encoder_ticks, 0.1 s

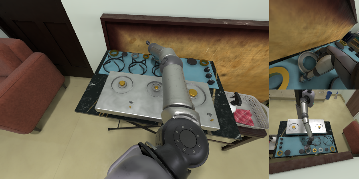R joints 94 51 33 34 -89 -48 118, 527 -645 735, 37 -16 -91, -37 -93 0, 60, tips 12 -11 103, 12 87 105, 5 37 62, -8 34 55. Torso joints 632. Base. Head -40 55. Camera 106 -49 1294, 44 -37 -82, -64 -77 0
3116,2633,2427,2433,1037,1504,3388,60,12,-11,103,12,87,105,5,37,62,-8,34,55,632,0,0,2048,1593,2674

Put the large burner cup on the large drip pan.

3120,2639,2428,2440,1037,1514,3380,38,12,-1,105,12,82,106,5,36,62,-8,34,55,632,0,0,2048,1594,2674
